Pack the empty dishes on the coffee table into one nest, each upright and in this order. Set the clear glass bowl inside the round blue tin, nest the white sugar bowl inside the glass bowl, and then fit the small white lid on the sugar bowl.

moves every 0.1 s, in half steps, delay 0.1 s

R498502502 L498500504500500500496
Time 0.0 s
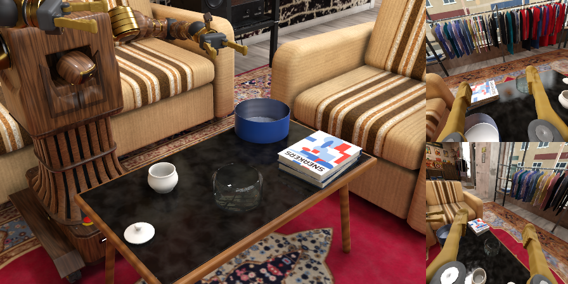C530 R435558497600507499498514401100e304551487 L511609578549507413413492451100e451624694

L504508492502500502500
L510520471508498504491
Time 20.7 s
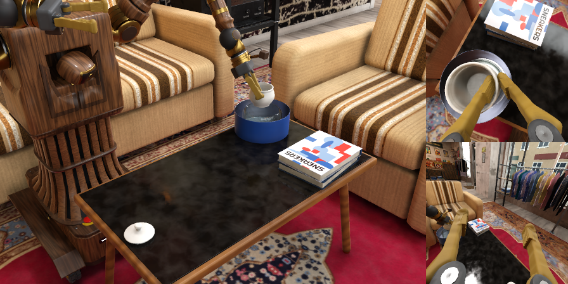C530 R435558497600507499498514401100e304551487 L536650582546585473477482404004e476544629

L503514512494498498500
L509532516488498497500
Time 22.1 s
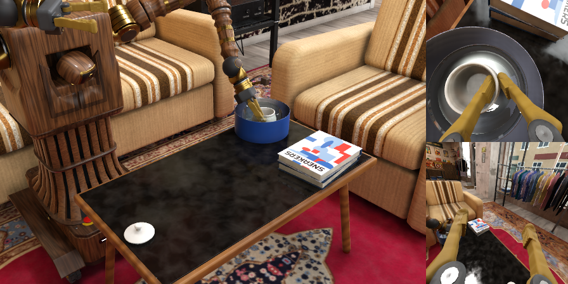C530 R435558497600507499498514401100e304551487 L540675586548582468478476405004e490574648

hold
hold
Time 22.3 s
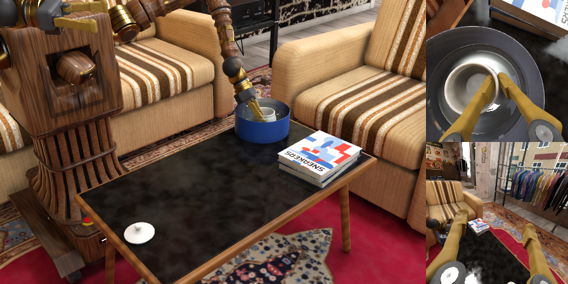C530 R435558497600507499498515401100e304551487 L540676586548582468478476405004e490574649

L498502504500500500510
L498502504500500500507
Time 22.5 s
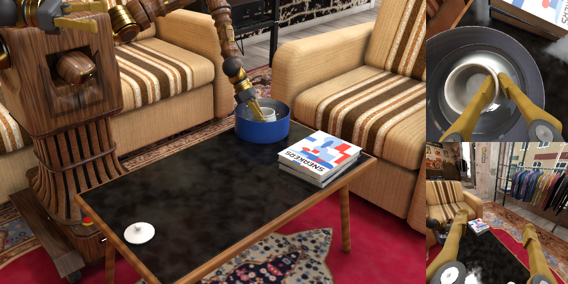C530 R435558497600507499498515401100e304551487 L540676586548582468478476405004e490574649

hold
hold
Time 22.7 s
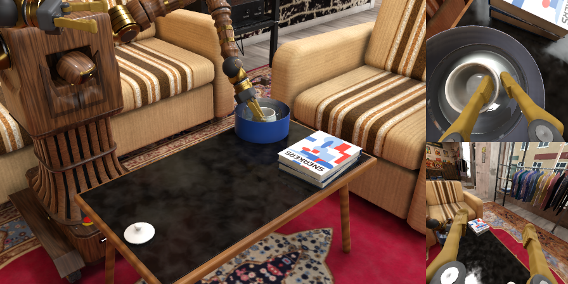C530 R435558497600507499498514401100e304551487 L540676586548582468478476405013e490574649

L498488504
L500466508
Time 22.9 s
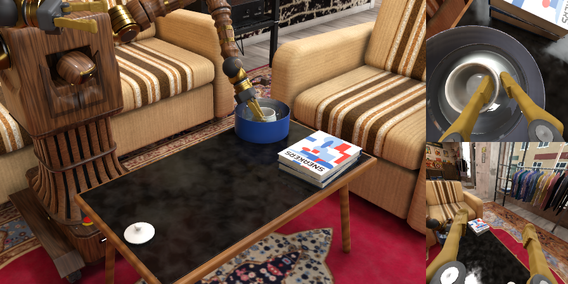C530 R435558497600507499498514401100e304551487 L540676586548582468478476405013e490574649

L499434510
L498400508500502500500
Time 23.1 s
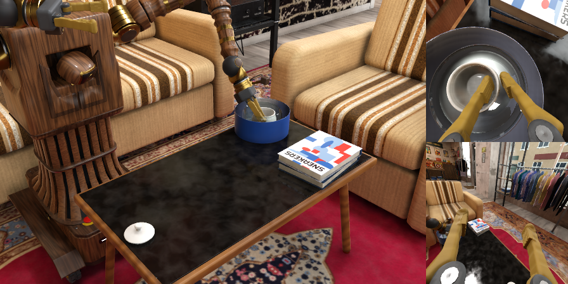C530 R435558497600507499498514401100e304551487 L540673586548582468478476405013e489570648

L483396489500506498500
L459418454500512494500e468412436
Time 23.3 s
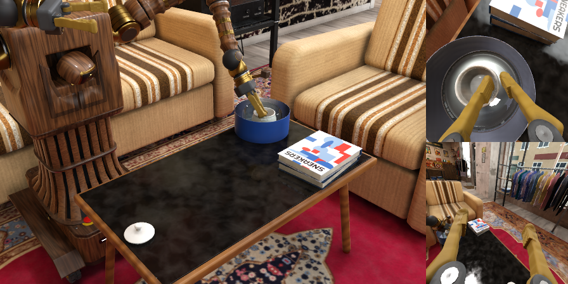C530 R435558497600507499498514401100e304551487 L540665586547582468477476406013e485561647

L433456420502518494504e488452435
L418484398502522492500e506482432
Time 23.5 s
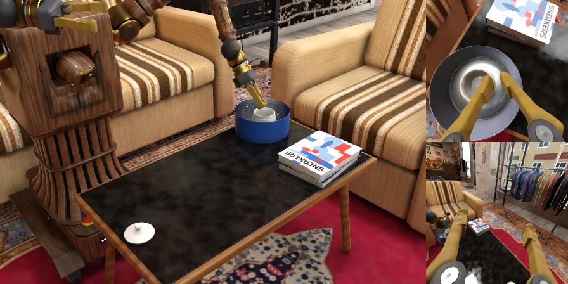C530 R435558497600507499498514401100e304551487 L536657582548581466474476407013e483556644

L414496391502524492500e516498425
L412500389499524490500e517502417
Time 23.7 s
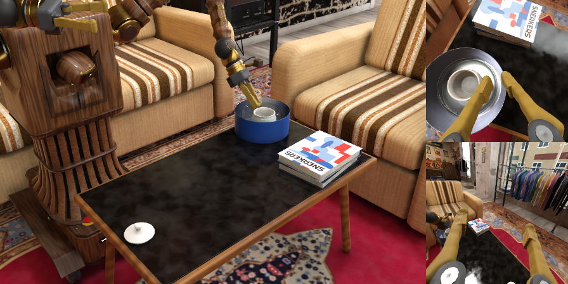C530 R435558497600507499498514401100e304551487 L530656573547580463467477408017e484557641

L412502387499524490505
L410502387499526490500
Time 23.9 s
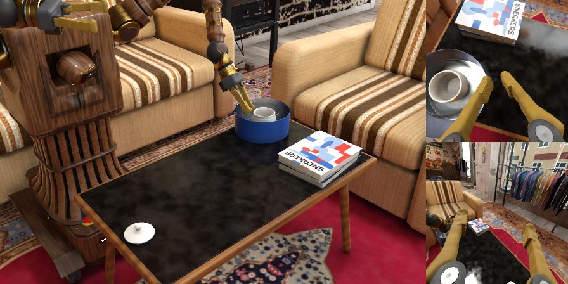C530 R435558497600507499498514401100e304551487 L523656564547579460461479411020e486557635

L410502387500526492500
L412502387500526492500
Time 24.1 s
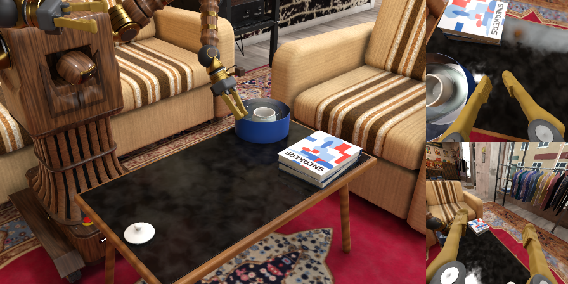C530 R435558497600507498497514401100e304551487 L516656554546578457454480414022e487558628

L412502387500526492505
L412502387499526490500e481496373
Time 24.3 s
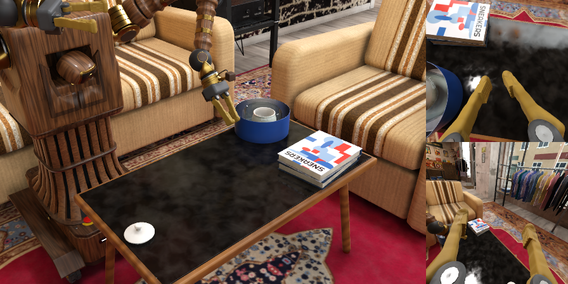C530 R435558497600507498497514401100e304551487 L509656545545577454447481417025e487558620

L412502387499526490500e471496371
L411502385499526490500e463496372
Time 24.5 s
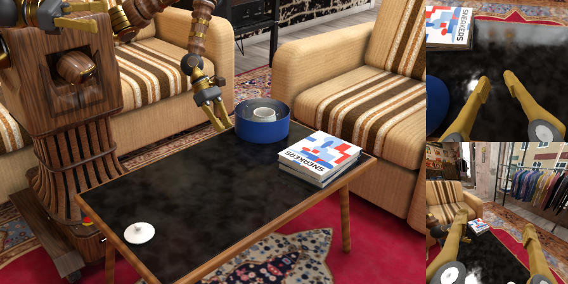C530 R435558497600507498497514401100e304551487 L501656535544576451441483421027e485558610

L411502385500524492505e457500378
L411502385500524492500e449502383
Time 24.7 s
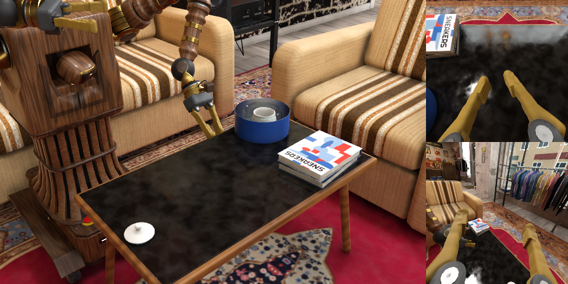C530 R435558497600507498497514401100e304551487 L494656526542574448435485425030e482558600

L412502387500526492500e444504387
L412502387499526490500e438506391
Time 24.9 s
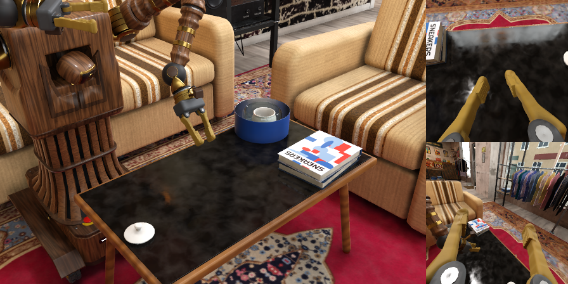C530 R435558497600507499498514401100e304551487 L487656516540574446430487430032e478559591

L412502387499526490504e434508398
L410500387499526490500e428512402
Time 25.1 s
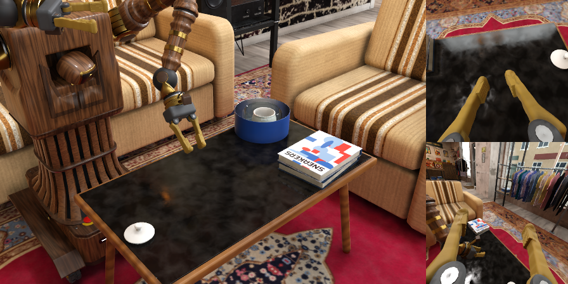C530 R435558497600507499498514401100e304551487 L480656506538573443425489435035e473559583

L410502387500526492500e425514408
L412500389500526492500e419518412
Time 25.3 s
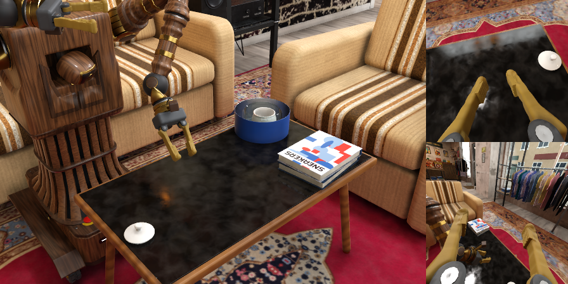C530 R435558497600507499498514401100e304551487 L473656497536572440420491441036e467560575

L412504389500524492500e417524417
L414510389499524490500e415534419
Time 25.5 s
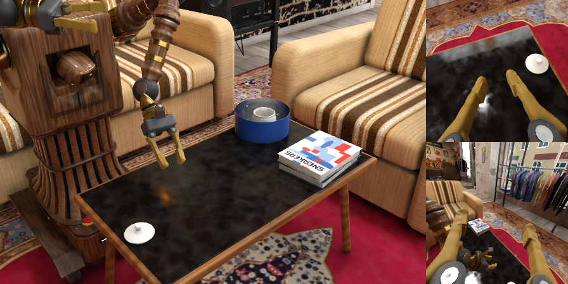C530 R435558497600507499498514401100e304551487 L465656487533571438416493447036e460561568

L416524393499526490500e420548422
L418542398499526490500e430568428
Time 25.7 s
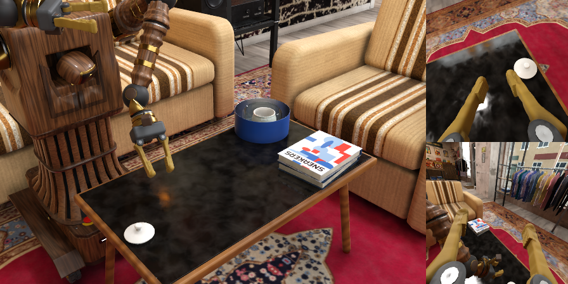C530 R435558497600507499497514401100e304551487 L458657478531570436412495452036e454564562

L431554416498524492506e448580439
L448556437498518492500e471582456
